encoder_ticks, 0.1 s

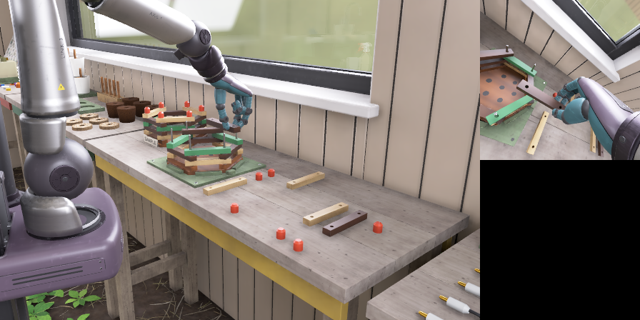R joints -9 1 16 112 -9 31 16, 457 189 153, -2 1 -100, 96 28 -2, 15, tips 15 35 125, 22 65 125, 4 65 125, -10 40 66, -22 39 60. Torso joints 516. Base. Camera 91 -819 422, 34 88 -32, 93 -36 -1
1947,2059,2236,3327,1944,2403,2225,15,15,35,125,22,65,125,4,65,125,-10,40,66,-22,39,60,516,0,0,2048

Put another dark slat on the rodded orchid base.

1889,2026,2294,3356,1869,2427,2375,0,15,49,121,22,59,124,4,59,123,-10,40,66,-21,39,60,516,0,0,2048
